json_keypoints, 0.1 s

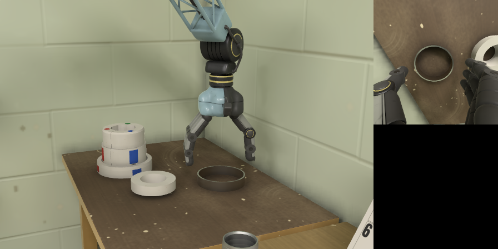R 786 -271 861, 0 1 -100, -68 73 0, 136, tips 0 -80 176, 30 79 179, 0 79 179, -30 79 179. Camera -85 -903 1206, 74 63 -24, 65 -76 0
{"arm": {"points": [786.1, -271.4, 981.3, 839.3, -327.4, 860.9, 732.9, -213.7, 861.7], "thumb": [0.0, -80.2, 176.0], "index": [30.3, 78.6, 178.6], "middle": [0.0, 78.8, 178.5], "ring": [-30.3, 78.5, 178.7]}}

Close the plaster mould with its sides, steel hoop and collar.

{"arm": {"points": [787.8, -274.3, 977.1, 842.2, -332.3, 857.5, 735.0, -216.3, 856.7], "thumb": [0.0, -81.6, 176.1], "index": [30.3, 79.2, 178.5], "middle": [0.0, 79.3, 178.5], "ring": [-30.3, 78.5, 178.6]}}
